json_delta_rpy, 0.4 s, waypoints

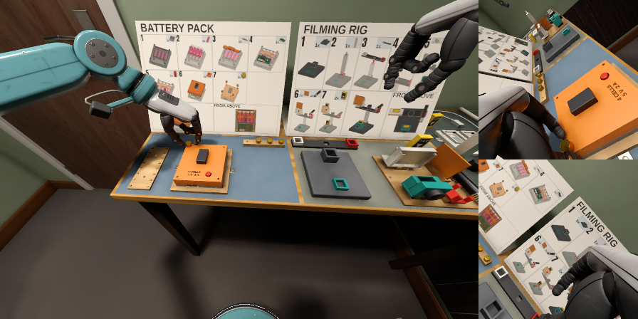R 478 -332 217, 0 0 -100, 100 0 0, 16, tips 15 25 125, 15 69 126, 6 43 74. L 585 73 52, 0 0 -100, 1 100 0, 11, tips 15 -28 124, 16 -65 125, 7 -43 74. Base. Head -9 49. Camera 250 -12 341, 65 -10 -75, -16 -99 0

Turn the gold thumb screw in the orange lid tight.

{"right": {"position": {"x": 0.1, "y": 0.1, "z": 0.0}, "thumb": {"thumb_x": -0.1, "thumb_y": -0.5, "thumb_z": 0.0}, "index": {"index_x": -0.1, "index_y": -0.1, "index_z": 0.0}, "middle": {"middle_x": -0.1, "middle_y": 0.3, "middle_z": -0.4}}, "left": {"position": {"x": 1.0, "y": -0.1, "z": 0.0}, "rotation": {"roll": 0.0, "pitch": 0.0, "yaw": -0.1}, "grip": 0.04, "thumb": {"thumb_x": 0.1, "thumb_y": -3.5, "thumb_z": 0.1}, "index": {"index_x": 0.0, "index_y": 6.0, "index_z": 0.1}, "middle": {"middle_x": 0.0, "middle_y": -0.1, "middle_z": 0.2}}, "base": {"forward": 0.1, "left": 0.0, "turn_left": 0.0}, "head": {"pan": -0.1, "tilt": 0.0}}
